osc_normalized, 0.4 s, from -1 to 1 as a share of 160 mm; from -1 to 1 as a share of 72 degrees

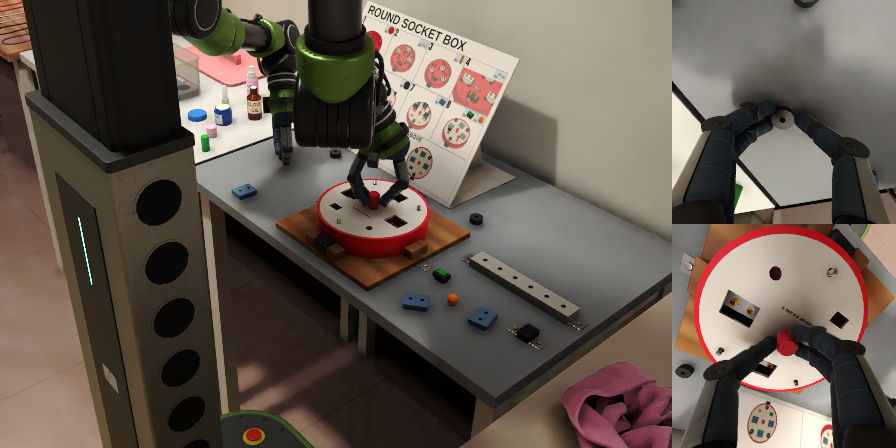R 357 -4 78, -6 7 -100, -63 77 9, 15, tips 0 -16 146, 12 16 146, -12 17 146. L 393 325 18, 4 5 -100, -49 -87 -6, 22, tips 0 20 145, 12 -18 147, -12 -19 147. Base. Camera -493 -922 836, 53 65 -55, 77 -63 1

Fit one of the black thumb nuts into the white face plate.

[0.127, -0.147, 0.305, -0.003, 0.011, 0.063, 0.52, 0.000, -0.059, 0.001, 0.000, 0.052, 0.001, 0.000, 0.046, 0.001, 0.000, -0.004, 0.001, 0.000, 0.000, 0.000, 0.94, 0.000, -0.017, -0.010, 0.000, 0.018, -0.009, 0.000, 0.015, -0.004, 0.000, 0.000, 0.000]
